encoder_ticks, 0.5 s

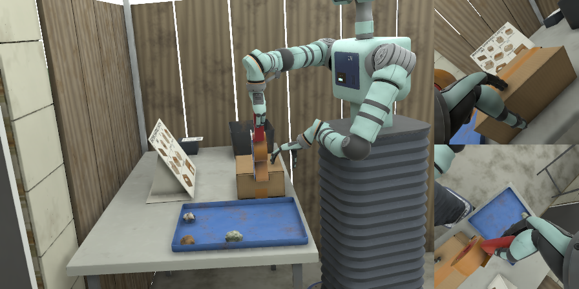R joints 98 -7 -62 33 118 -119 21, 460 112 340, -10 -64 -76, 19 74 -65, 17, tips 14 23 105, 18 52 105, 4 53 105. L joints 33 14 -81 107 7 -87 106, 305 -96 105, 21 -22 -95, -90 33 -28, 75, tips 13 4 105, 18 -82 105, 3 -84 105. Torso joints 360. Base. Camera 900 1562 660, -19 -95 -25, -97 21 -8
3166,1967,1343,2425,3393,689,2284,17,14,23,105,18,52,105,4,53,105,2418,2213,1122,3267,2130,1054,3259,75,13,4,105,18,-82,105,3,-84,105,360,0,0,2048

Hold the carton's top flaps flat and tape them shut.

3126,2054,1332,2570,3424,653,2368,2,16,48,95,17,36,100,4,46,102,2426,2168,1121,3215,2150,1074,3243,59,13,4,105,17,-82,106,3,-67,106,360,1,15,2060
